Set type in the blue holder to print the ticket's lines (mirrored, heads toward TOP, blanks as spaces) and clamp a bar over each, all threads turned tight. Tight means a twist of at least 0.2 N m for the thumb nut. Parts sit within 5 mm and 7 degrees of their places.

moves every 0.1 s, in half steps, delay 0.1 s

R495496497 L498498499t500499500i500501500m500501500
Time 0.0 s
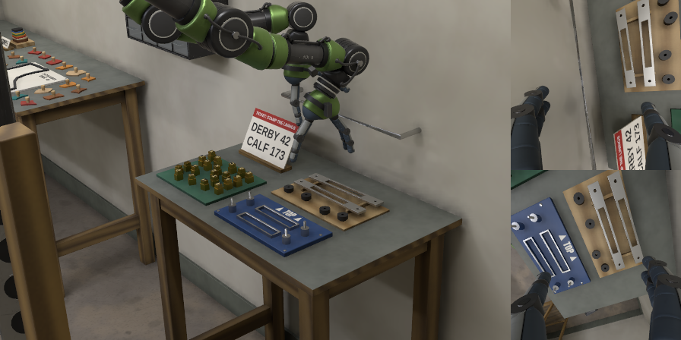C524 R533682682500600500593500536126t500425646i512574647m488574647e479597647 L537670732548588506419546465126t500575645i512426647m488426647e438607721

R502500501503500495500 L481504506501496502500t500491500i500509500m500509500
R512504507507500488500 L454510515501490502500t500488500i500512500m500512500
R520508511512500478500 L421520529504478505500t500489500i500511500m500511500
R522506510517500472500 L395528539504468507500t500489500i500511500m500511500
R516502506518500468500 L378532546505458511500t500489500i500511500m500511500
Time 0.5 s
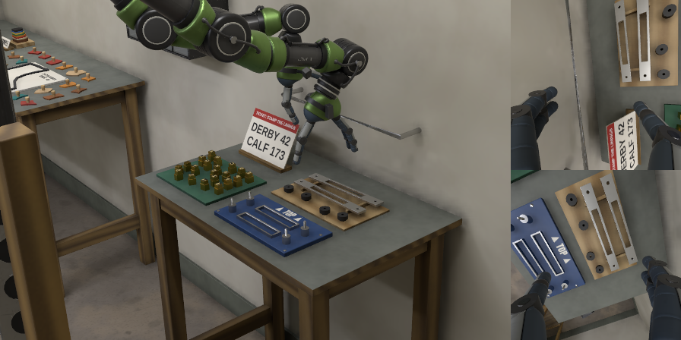C524 R536683683507600504593492536126t500425646i512574647m488574647e477599646 L530672734545589510420545460107t500563646i512438647m488438647e434611722

R510498497519500465500 L370534548506454513500t500489500i500511500m500511500
R499494488519498463500 L374534547508450514500t500489500i500511500m500511500
R487488477521498463500 L377534544508450514500t500489500i500511500m500511500
R469480463520498461500 L383532542508448514500t500489500i500511500m500511500
R450470448520498461500 L387532541508448514500t500489500i500511500m500511500
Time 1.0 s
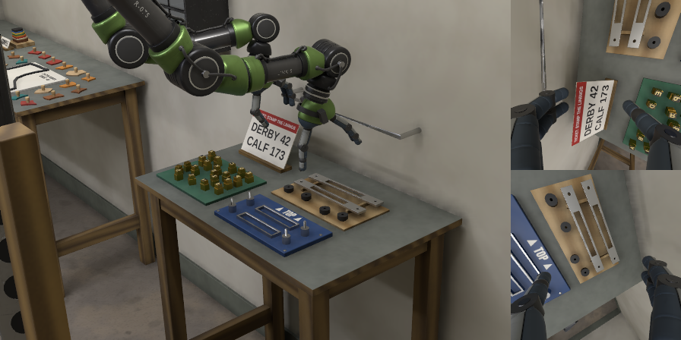C524 R537682682532593518587464534126t500425646i512574647m488574647e459617634 L503679745530591528435541436071t500545646i512457647m488457647e413624721

R429462433520498461500 L391532540508448514500t500489500i500512500m500512500
R415456422516498462500 L391532540510448514500t500488500i500512500m500512500
R405454415513498465500 L391532540508450514500t500488500i500512500m500512500
R402456412510500470500 L389532542509450516500t500487500i500513500m500513500
R399460410508500477500 L386532545509450516500t500487500i500513500m500513500
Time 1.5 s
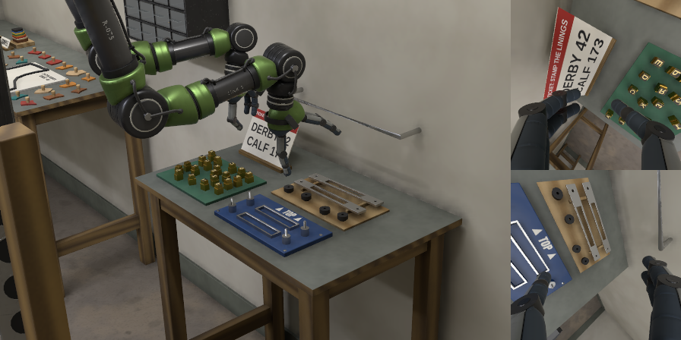C524 R524675669551581527576442530126t500425646i512574647m488574647e436629620 L483685753512591539454540421040t500529646i512472647m488472647e403627720

R400464412505502482500 L380536547509450518500t500495499i500504499m500504499
R402468414502502485500 L379536549509452516500t500487495i500510497m500510497
R405472415501504487500 L379538549506456515500t500495499i500504499m500504499
R408476418498504492500 L392532544505464511500t500488496i500510497m500510497
R409480422498506494500 L416524533504474507500t500503502i500499501m500499501
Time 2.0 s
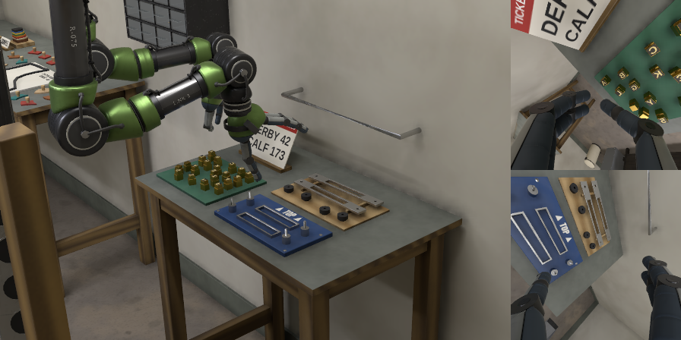C524 R505669652561574529569433527126t500425646i512574647m488574647e408631605 L460692762488589544477540411013t500515644i512484645m488484645e392630719

R411482424497506497500 L446514522t500497499i500503499m500503499
R414486425496508499500 L472508510t500507503i500496502m500496502
R421488429496508501500
R427490436496508501500
R444492451496508501500
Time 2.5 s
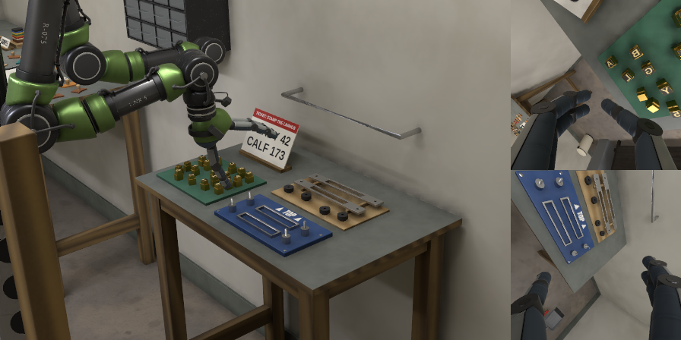C524 R488666637563574525569432526126t500425646i512574647m488574647e387626598 L451695766483588544484541410016t500517645i512484646m488484646e387631718

hold
R483498486
R494498495500500500500
hold
hold
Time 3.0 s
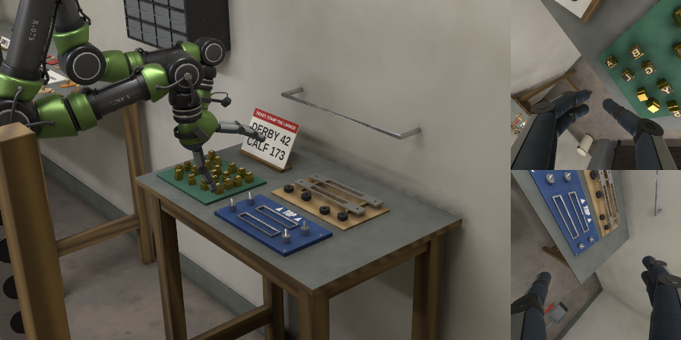C524 R483665633563574522570433525126t500425646i512574647m488574647e379623596 L451695766483588544484541410018t500518646i512483646m488483646e387631718

R498500499
hold
hold
R495500497 L496498499
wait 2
L498498499
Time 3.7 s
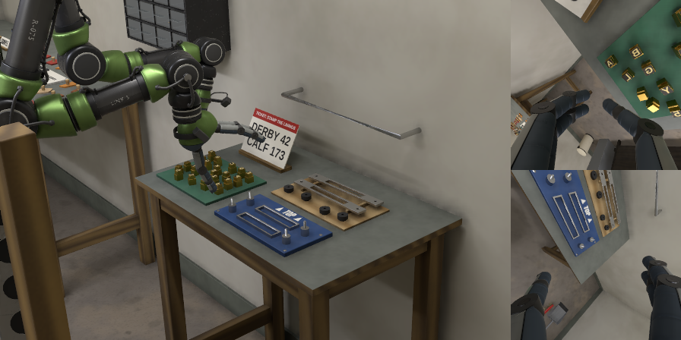C524 R483665632563574522570433525126t500425646i512574647m488574647e379623596 L451695766483588544484541410018t500518646i512483646m488483646e387631718

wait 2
B499500498
B494497488
L498498499 B486493471
R494498495 B478489453
B472487442
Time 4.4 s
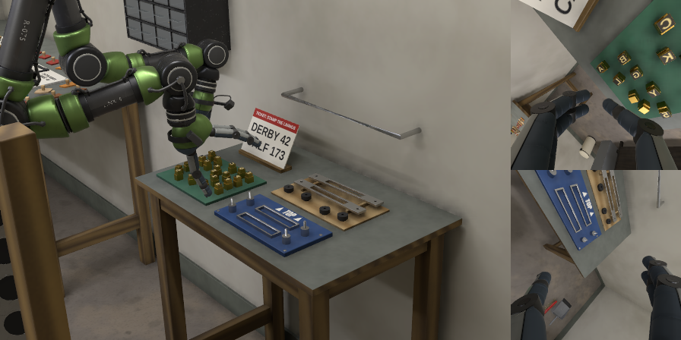C524 R479665624564574518571433521126t500425646i512574647m488574647e374623594 L455696759485588544479541411018t500518646i512483646m488483646e387631715

B471486440
B474488447
B481491461
B491496479
hold
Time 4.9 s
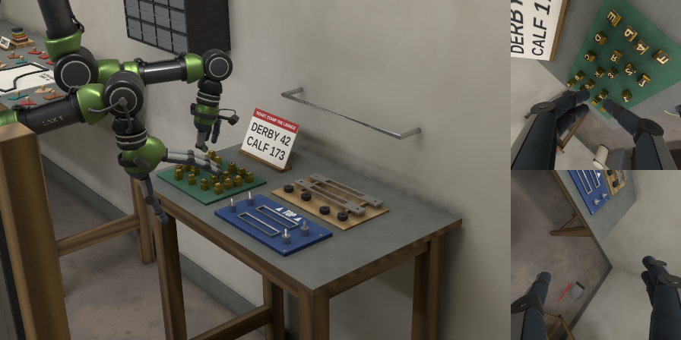C524 R459665594567574507573432507126t500425646i512574647m488574647e351623585 L461694731494588547463542417018t500518646i512483646m488483646e388631701

hold
hold
hold
hold
hold
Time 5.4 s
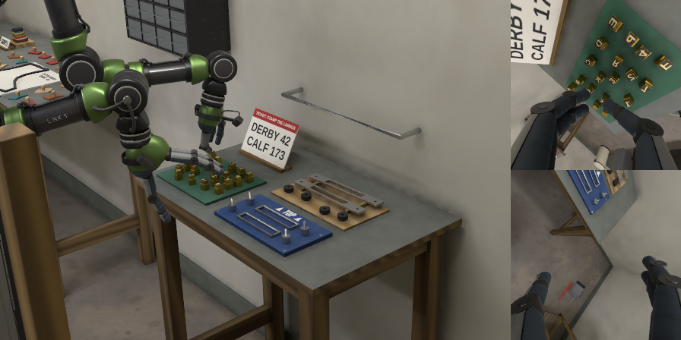C524 R462665596567574506574433507126t500425646i512574647m488574647e351623586 L463695733493588546462541417018t500518646i512483646m488483646e389631701

hold
hold
hold
hold
hold
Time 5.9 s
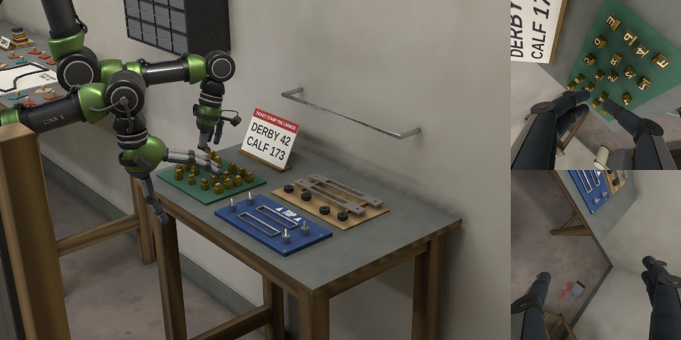C524 R461665595567574506574433507126t500425646i512574647m488574647e351623585 L462695733494588547462541417018t500518646i512483646m488483646e389631701

hold
hold
L496518499498500509500
L499538502495502520500
L501556504492502531500
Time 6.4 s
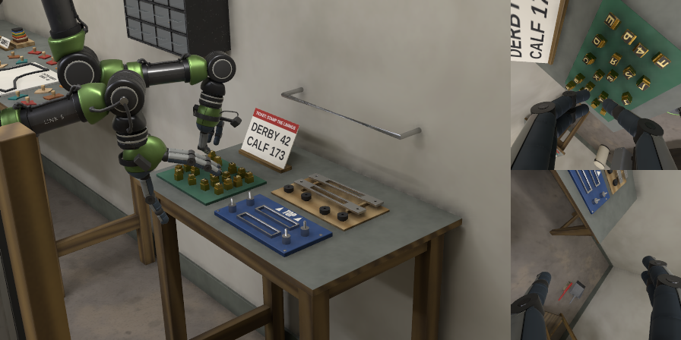C524 R461665595567574506574433507126t500425646i512574647m488574647e351623585 L462696732492588546462540417018t500518646i512483646m488483646e389631701

L503562503490504538500
L501556502491504534500
L499544502493504527500
L496528501
hold
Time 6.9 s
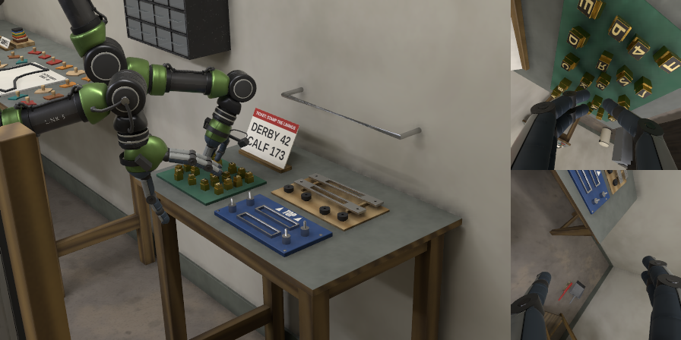C524 R461665595567574506574433507126t500425646i512574647m488574647e351623585 L462707733474587542452526416018t500518646i512483646m488483646e404627705

L498504499
L498500499
hold
hold
hold
hold
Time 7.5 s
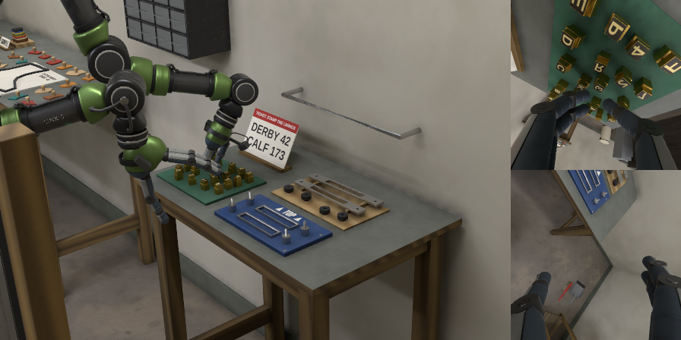C524 R461665595567574506574433507126t500425646i512574647m488574647e351623585 L462708733472587542452525416018t500518646i512483646m488483646e407626706

hold
hold
L498508501500498500500
L498518501500496500500
L500526500500494500500
L500528500t500495500i500504500m500504500
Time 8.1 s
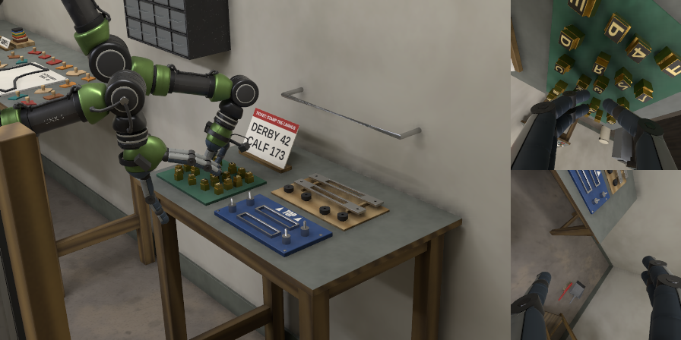C524 R461665595567574506574433507126t500425646i512574647m488574647e351623585 L462710733472587541453525415018t500518646i512483646m488483646e408626706

L500522500i500505500m500505500
L498514501t500494500
Lt500495500i500499500m500505500
L498502499t500497498i500502499m500501499
Lt500495497i500505498m500502498
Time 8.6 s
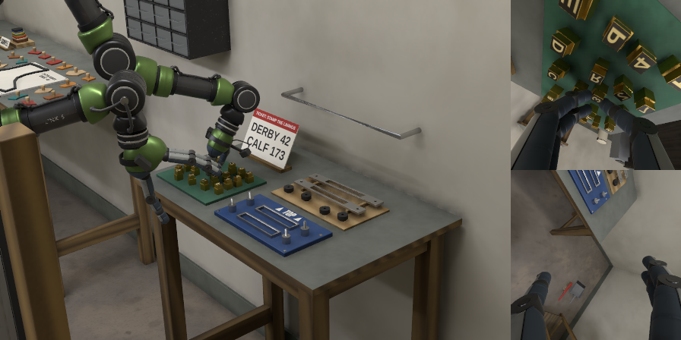C524 R461665595567574506574433507126t500425646i512574647m488574647e351623585 L462713733471587541454525415008t500512646i512485647m488489646e410625706

Li500507498
L500500500i500507498m500502500
Lm500502500
hold
L498494501
L498472499
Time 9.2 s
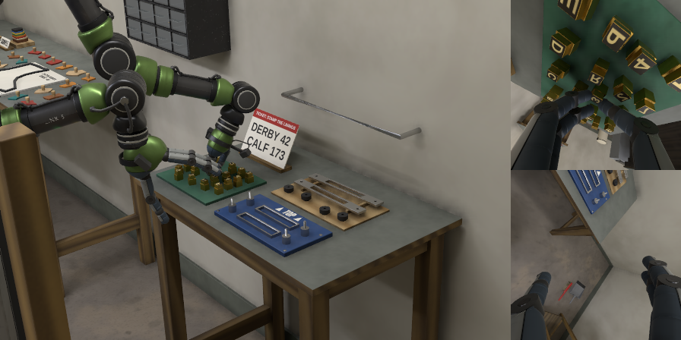C524 R461665595567574506574433507126t500425646i512574647m488574647e351623585 L462714733471587541454525415006t500511644i512486646m488491645e410625707

L496446499501502498500
L491432496504514486500
L487432489509530474500
L493442467511560472500
L502452443512588476500
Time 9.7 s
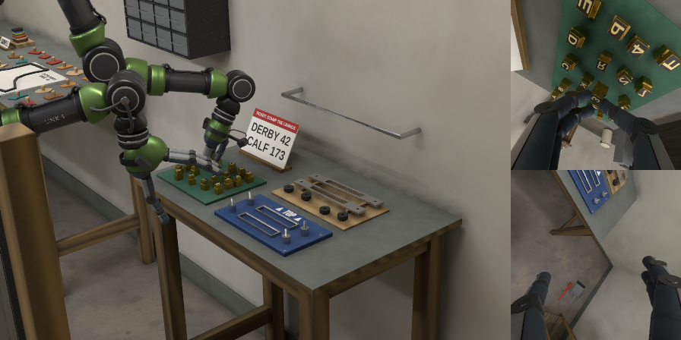C524 R461665595567574506574433507126t500425646i512574647m488574647e351623585 L462705733479587544451529418006t500512644i512486647m488491645e401628704

L515468429512610490500
L524480424513620502500
L530490425513624515500
L533494426513624523500
L535496427512622534500
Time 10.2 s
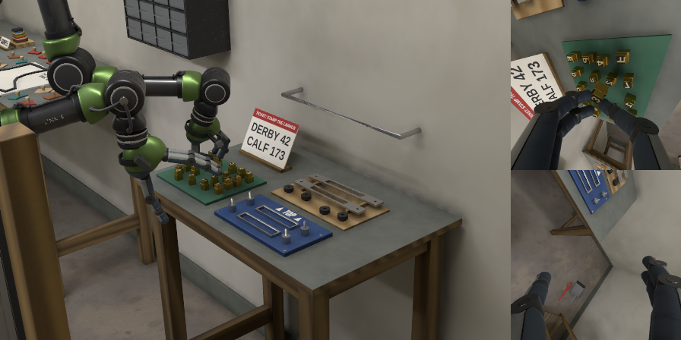C524 R461665595567574506574433507126t500425646i512574647m488574647e351623585 L466699719522584549410537478006t500512644i512486647m488492645e385631698

L537498425512620540500
L542498421508618550500
L545498416505616553500
L542498415501618546500
L538498416493620533500t500497499i500507497
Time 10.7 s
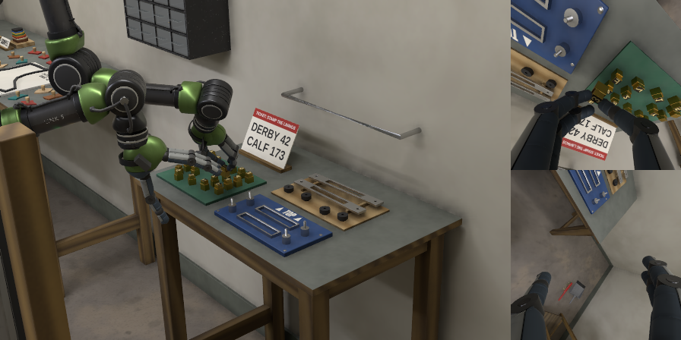C524 R461665595567574506574433507126t500425646i512574647m488574647e351623585 L475698704530590531417509554006t500512644i512486647m488492645e391631695

L533500418487624520500
L527498419482626511500
L526500416478626504500
L528502415477626500500
L529508415476618496500
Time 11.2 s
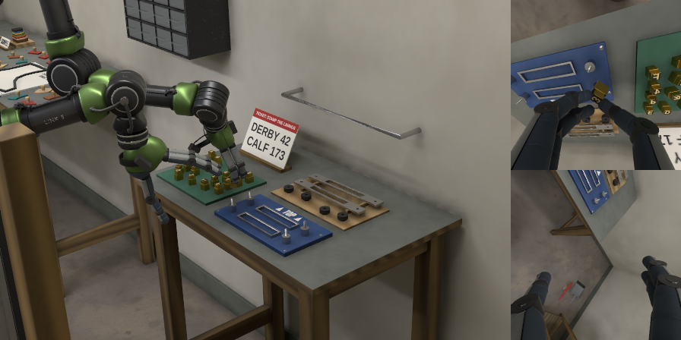C524 R461665595567574506574433507126t500425646i512574647m488574647e351623585 L481699688531595499475508597006t500512645i512487646m488492645e387631695

L529518419477608494500
L522526440482584495500
L513530465486558496500
L504524486
L499514496495514497500
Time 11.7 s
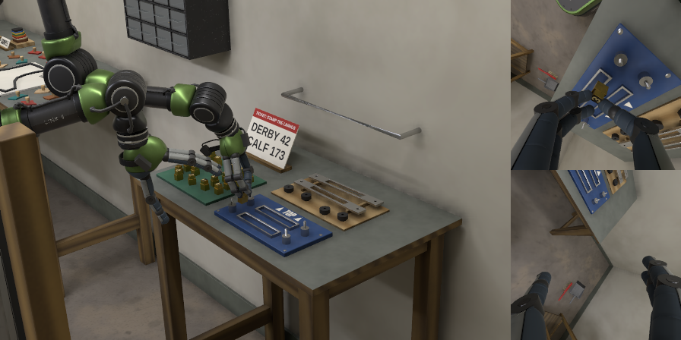C524 R461665595567574506574433507126t500425646i512574647m488574647e351623585 L486703673521593468541521589006t500512645i512487646m488492645e385631696

hold
hold
hold
hold
hold
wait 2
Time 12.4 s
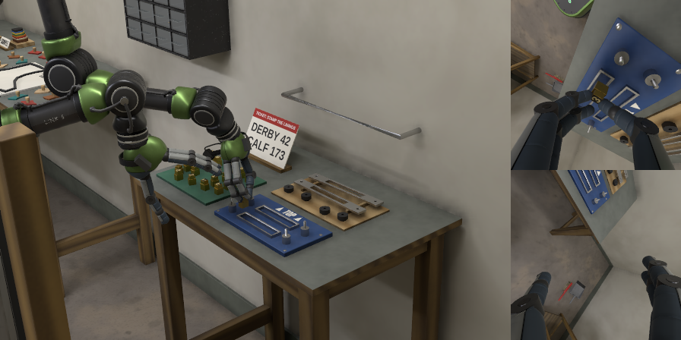C524 R461665595567574506574433507126t500425646i512574647m488574647e351623585 L486705673519592465547523585006t500512645i512487646m488492645e385631696

L499500498
L503502495501502504500
L502504493
L503508495
L499512498501502502500
L500512500
L498512501
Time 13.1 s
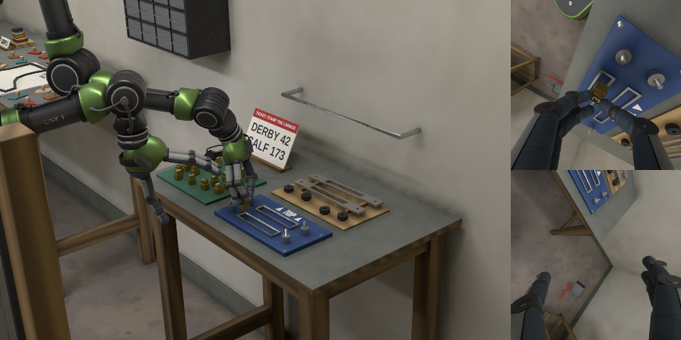C524 R461665595567574506574433507126t500425646i512574647m488574647e351623585 L487706672517592465547523585006t500512645i512487646m488492645e387631696

L498512501
L498512501
L498512501
L498514501
L498514501
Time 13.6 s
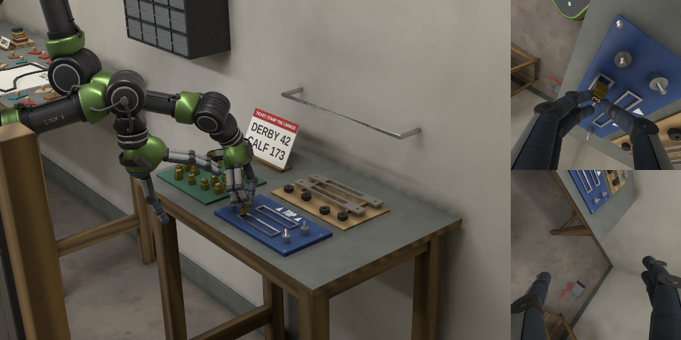C524 R461665595567574506574433507126t500425646i512574647m488574647e351623585 L487709672517592465547523585006t500512645i512487646m488492645e388631696

L496512501
L493512504
L493510506
L493508506
L497506503t500498500i500504499
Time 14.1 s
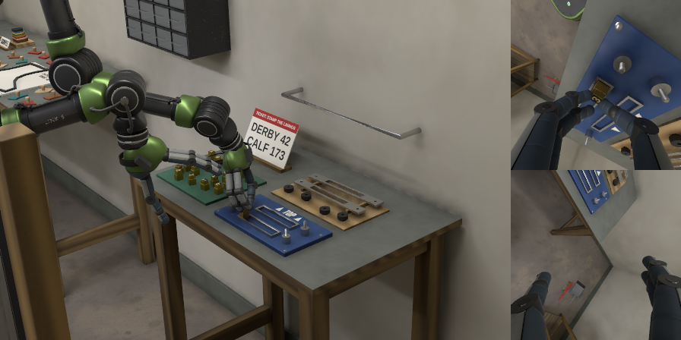C524 R461665595567574506574433507126t500425646i512574647m488574647e351623585 L487712672517592465547523585006t500512645i512487646m488492645e388631696

L498500501t500499500i500501500
L498498501t500501500i500499500m500498500
L498496501t500503500i500497500m500497500
Lm500496500
hold
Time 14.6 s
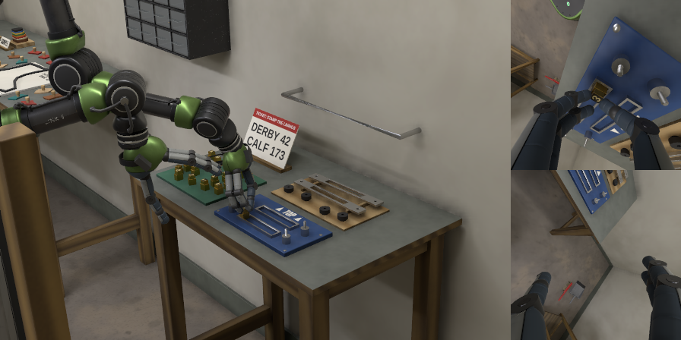C524 R461665595567574506574433507126t500425646i512574647m488574647e351623585 L487712673517592465547523585009t500514645i512485647m488490645e388631696

Lt500502500m500496501
Lt500502500m500496501
Lt500502500m500496501
L498488501500498500500m500497501
L497466503500494500500
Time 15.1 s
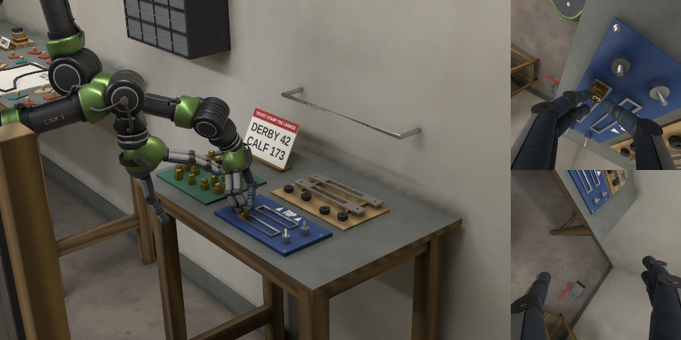C524 R461665595567574506574433507126t500425646i512574647m488574647e351623585 L486712673517592465547523585016t500517645i512483647m488485646e388631696

L486450517501482498500
L467450545505458496500
L447460576509430493500
L433476598510402491500
L426486611509384487500
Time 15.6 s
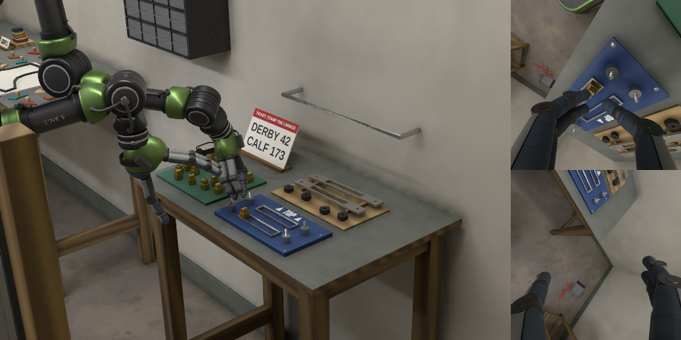C524 R461665595567574506574433507126t500425646i512574647m488574647e351623585 L482704680527593473526520595017t500518645i512483647m488484646e382631697

L424494613508376485500
L424498613506372484500
L425500615504370484500
L425504615502372485500
L426508613500380485500
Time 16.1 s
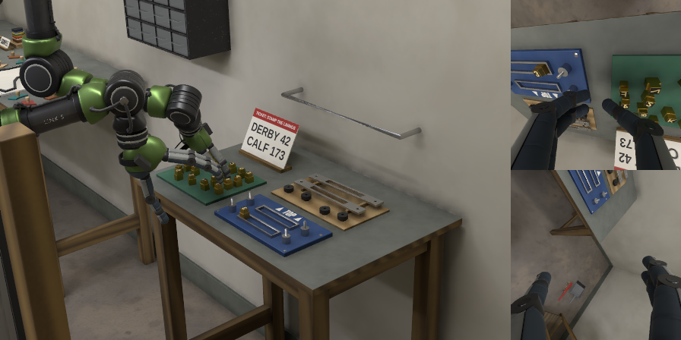C524 R461665595567574506574433507126t500425646i512574647m488574647e351623585 L467703705545589512441519578017t500518645i512483647m488484646e369631700

L435516598499400488500
L451528568498428492500
L472528539498456494500
L486522517499478498500
hold
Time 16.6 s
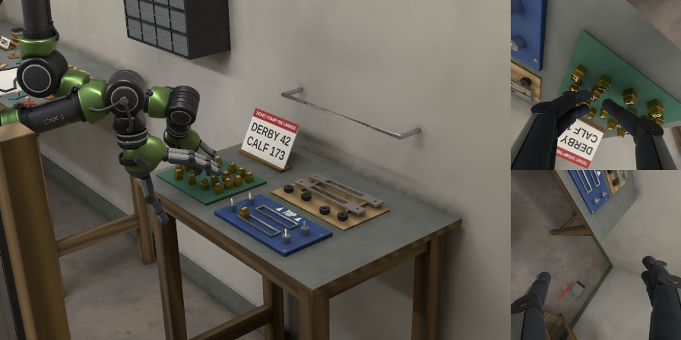C524 R461665595567574506574433507126t500425646i512574647m488574647e351623585 L458708719539587531413525542017t500518645i512483647m488483646e368631699

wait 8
L500500500
hold
hold
L501508502
L501518504500498500500
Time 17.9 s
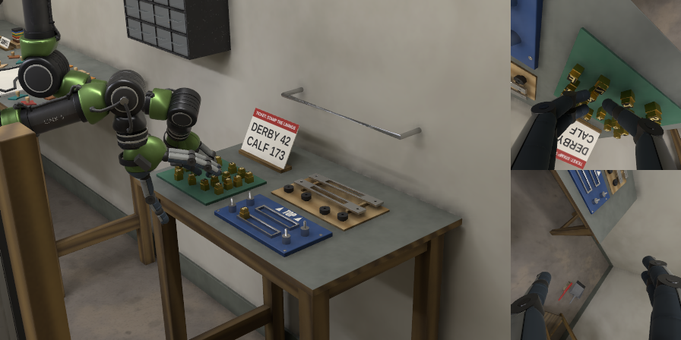C524 R461665595567574506574433507126t500425646i512574647m488574647e351623585 L457708719539587532412524541017t500518645i512483647m488483646e369631699

L499526504
L499528504t500496500i500504500m500504500
L501522502i500505500m500505500
L501516502t500496500i500505500
Lt500496500i500505500m500505500
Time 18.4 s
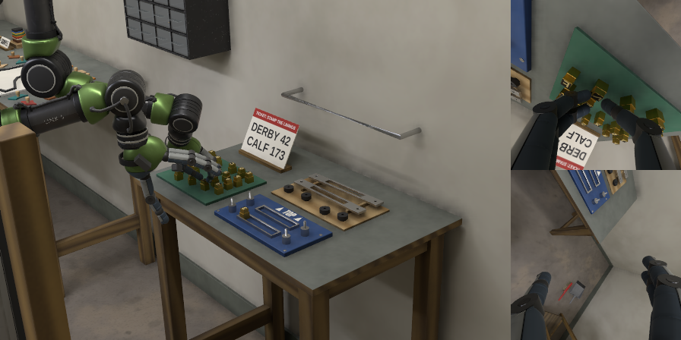C524 R461665595567574506574433507126t500425646i512574647m488574647e351623585 L458713720538587532412524540012t500515645i512486647m488486647e371631699

L498504501t500498499i500502499m500501499
Lt500495498i500504498m500502499
hold
Lt500495498i500506498m500503499
hold
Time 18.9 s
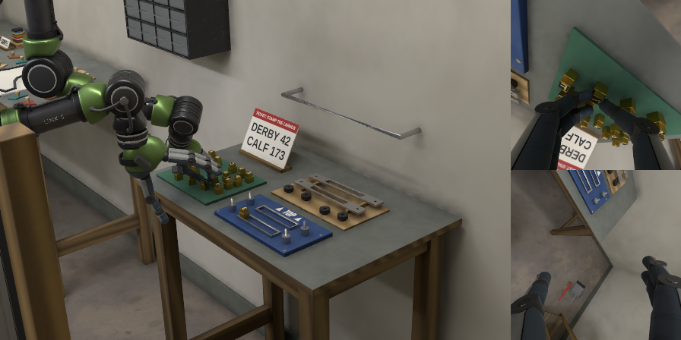C524 R461665595567574506574433507126t500425646i512574647m488574647e351623585 L458714720538587532412524540007t500512645i512487647m488490646e371631699

L499494498
L500474500i500507498
L501448498500502500500
L509428487502518501500
L518422470503536503500
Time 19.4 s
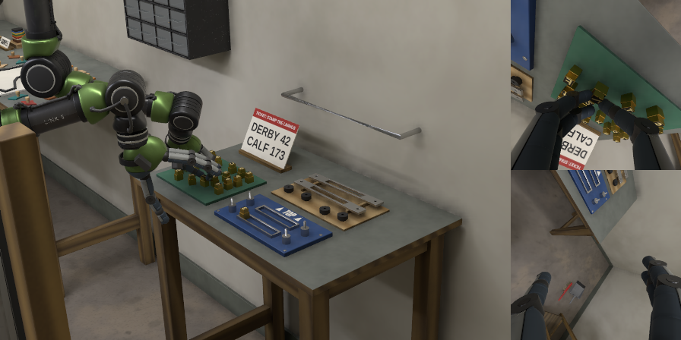C524 R461665595567574506574433507126t500425646i512574647m488574647e351623585 L458708719539587531413524542006t500512645i512487647m488492645e369631699

L535436442504562507500
L552458414505582511500
L566478396503598512500
L574490387503610512500
L575496385499616513500
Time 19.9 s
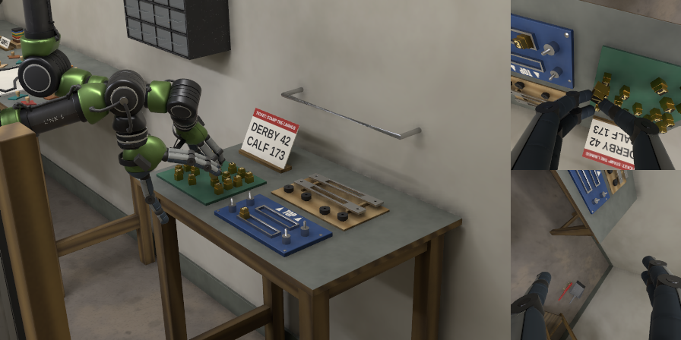C524 R461665595567574506574433507126t500425646i512574647m488574647e351623585 L469700703545589511445518582006t500512645i512487647m488492645e370631700

L574498383498620513500
L574498383495618512500
L573500383495616510500
L571504386492606509500
L566512396491592507500
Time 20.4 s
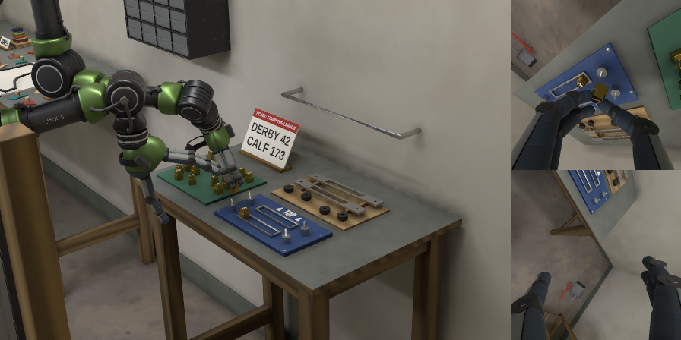C524 R461665595567574506574433507126t500425646i512574647m488574647e351623585 L482700682533592479511518598006t500512645i512487647m488492645e378632698

L549522424493566504500
L530528454494544502500
L512522478
hold
hold
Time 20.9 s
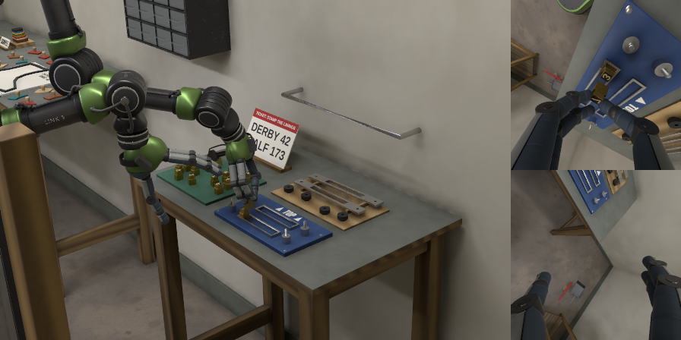C524 R461665595567574506574433507126t500425646i512574647m488574647e351623585 L490704669520592465546523586006t500512645i512487647m488492645e389631695

hold
hold
hold
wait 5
L496498501t500497499i500508497
hold
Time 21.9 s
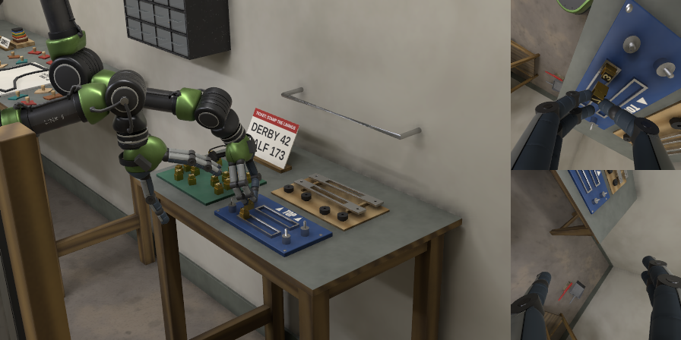C524 R461665595567574506574433507126t500425646i512574647m488574647e351623585 L490704669520592465546523586006t500512645i512487647m488492645e389631695

hold
hold
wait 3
L498500501501502502500
L499502498501504504500
L499506496
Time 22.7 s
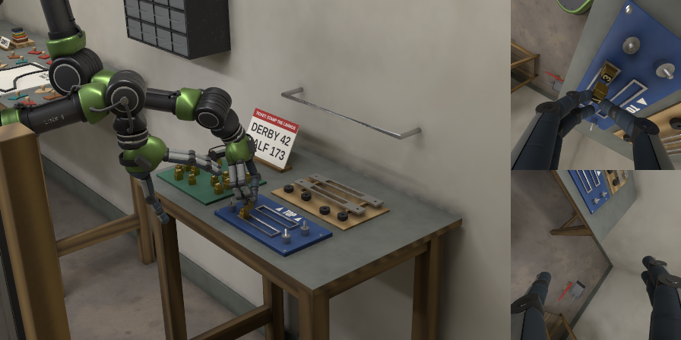C524 R461665595567574506574433507126t500425646i512574647m488574647e351623585 L490705669519592465547523585006t500513645i512487647m488492645e389631695

L499508496
L498510499502502501500
L498512501
L498512501
L498512501
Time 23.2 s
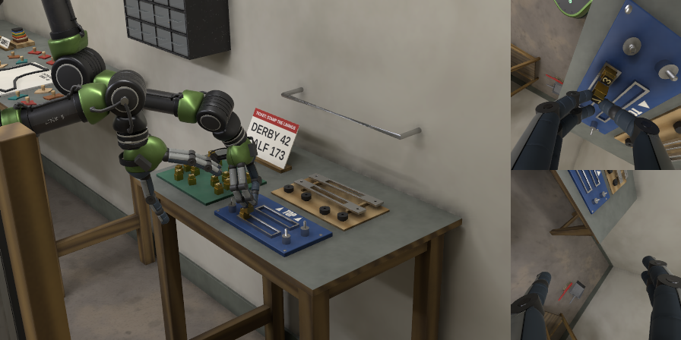C524 R461665595567574506574433507126t500425646i512574647m488574647e351623585 L489707669517592466548523585006t500513645i512487647m488492645e391631695

L498512501
L498514501
L498514501
L497512503
L495512504
